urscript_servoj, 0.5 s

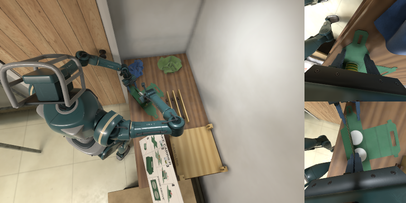R joints 97 59 -121 120 -96 44 -10, 399 -182 115, 14 35 -93, 93 -36 0, 2. L joints 76 12 -110 67 -68 51 -68, 465 -30 17, -17 -40 -90, 93 -38 0, 56. Torso joints 427. Base. Camera -24 -460 1179, 37 18 -91, 51 -86 4
servoj([1.6895, 1.0300, -2.1202, 2.0868, -1.6788, 0.7708, -0.1667]) # right
rq_move(251) # right
servoj([1.3188, 0.2037, -1.9184, 1.1726, -1.1931, 0.8900, -1.1804]) # left
rq_move(126) # left
set_torso([0.427])
set_base([0.000, 0.000, 0.0000])

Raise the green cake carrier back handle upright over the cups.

servoj([1.7737, 1.0758, -2.1439, 2.3412, -1.8089, 0.8688, 0.0888]) # right
rq_move(152) # right
servoj([1.3183, 0.2017, -1.9208, 1.1692, -1.1926, 0.8948, -1.1778]) # left
set_torso([0.425])
set_base([0.000, 0.000, -0.0004])
